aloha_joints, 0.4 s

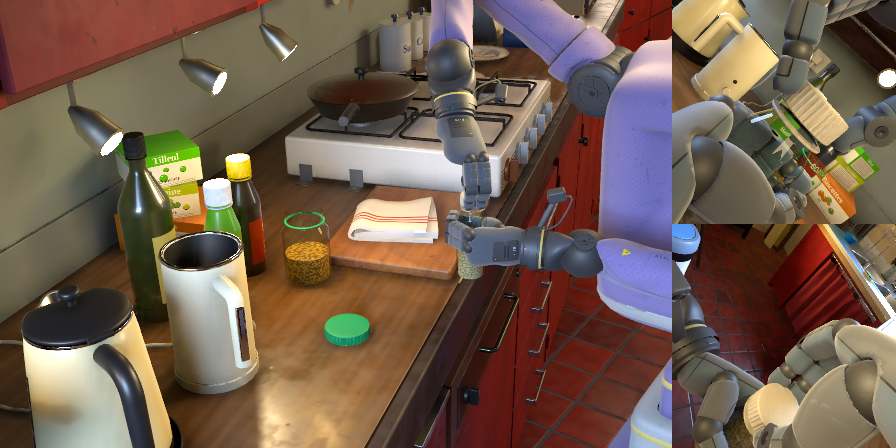R joints -2 129 4 124 135 -29 -21, 423 -303 189, 0 1 -100, 74 67 0, 28, tips 16 18 105, 26 61 106, 7 61 106. L joints 55 -18 -75 68 -14 -11 146, 415 -343 131, -26 -96 1, -96 26 -1, 0, tips 17 -28 102, 26 -34 102, 7 -34 102. Torso joints 340. Camera 1391 261 666, -69 -59 -42, -63 77 -5
[0.956, -0.314, -1.314, 1.185, -0.240, -0.193, 2.551, 0.00, 0.017, -0.028, 0.102, 0.026, -0.034, 0.102, 0.007, -0.034, 0.102, -0.032, 2.251, 0.064, 2.162, 2.357, -0.510, -0.364, 0.33, 0.016, 0.018, 0.105, 0.026, 0.061, 0.106, 0.007, 0.061, 0.106, 0.340]

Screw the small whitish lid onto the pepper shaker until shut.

[0.971, -0.319, -1.326, 1.177, -0.224, -0.198, 2.555, 0.00, 0.019, -0.050, 0.093, 0.026, -0.018, 0.089, 0.007, -0.028, 0.098, 0.021, 2.573, -0.033, 2.341, 1.900, -0.312, 0.475, 0.16, 0.025, 0.056, 0.088, 0.026, 0.034, 0.094, 0.007, 0.046, 0.101, 0.340]
